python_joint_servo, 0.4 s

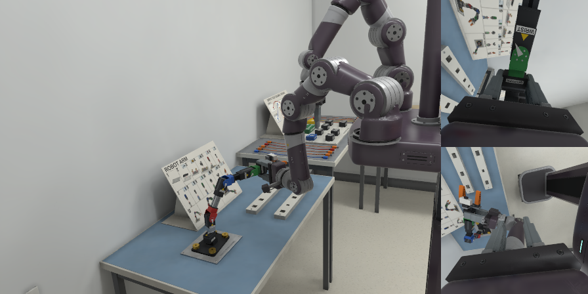R joints -35 11 8 127 0 35 -55, 302 -24 444, -1 0 -100, -100 0 1, 37. L joints -23 68 50 71 -5 -99 -88, 499 -20 256, 88 -47 -1, 3 4 100, 46. Torso joints 853. Base. Camera -77 1211 762, 50 -82 -29, -86 -50 -8
right.servo_j([-0.603, 0.186, 0.142, 2.217, -0.003, 0.603, -0.961])
right.gripper.move(0.037)
left.servo_j([-0.400, 1.183, 0.876, 1.241, -0.096, -1.720, -1.536])
left.gripper.move(0.046)
torso.move(0.853)
base.move(0.000, 0.000, 0.000)

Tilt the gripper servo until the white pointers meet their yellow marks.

right.servo_j([-0.603, 0.188, 0.141, 2.215, -0.003, 0.604, -0.961])
left.servo_j([-0.398, 1.213, 0.871, 1.214, -0.091, -1.721, -1.622])
left.gripper.move(0.027)
